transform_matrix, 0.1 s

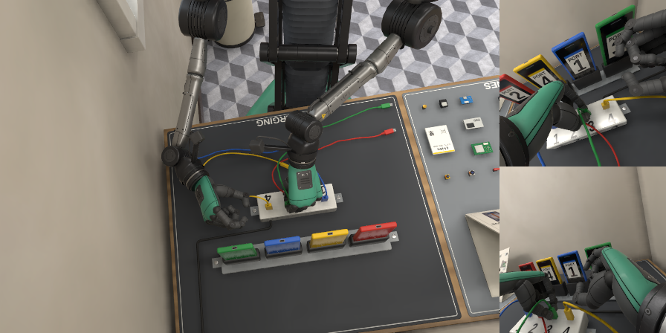R 554 -109 116, 17 91 -37, 90 0 43, 16, tips 17 25 106, 17 69 108, 6 43 74, -10 40 66, -21 39 59. L 508 -25 58, 6 -22 -97, -95 -30 1, 0, tips 15 -37 124, 17 -54 125, 7 -45 63, -10 -43 55, -22 -42 51. Base. Camera 771 2 1021, -34 -13 -93, -10 99 -10
right matrix: -0.396 0.902 0.174 0.554 0.406 0.002 0.914 -0.109 0.824 0.432 -0.366 0.116; gripper: 0.016; thumb: 0.017 0.025 0.106; index: 0.017 0.069 0.108; middle: 0.006 0.043 0.074; ring: -0.010 0.040 0.066; little: -0.021 0.039 0.059
left matrix: 0.295 -0.953 0.061 0.508 -0.927 -0.301 -0.223 -0.025 0.230 0.010 -0.973 0.058; gripper: 0.000; thumb: 0.015 -0.037 0.124; index: 0.017 -0.054 0.125; middle: 0.007 -0.045 0.063; ring: -0.010 -0.043 0.055; little: -0.022 -0.042 0.051
base: 0.000 0.000 0.000

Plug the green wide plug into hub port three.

right matrix: -0.396 0.902 0.174 0.554 0.406 0.002 0.914 -0.109 0.824 0.432 -0.367 0.116; thumb: 0.017 0.025 0.107; little: -0.021 0.040 0.059
left matrix: 0.295 -0.954 0.061 0.508 -0.927 -0.301 -0.225 -0.025 0.233 0.010 -0.973 0.058; gripper: 0.001; thumb: 0.016 -0.040 0.121; index: 0.017 -0.052 0.122; middle: 0.007 -0.045 0.067; ring: -0.010 -0.041 0.061; little: -0.021 -0.040 0.054
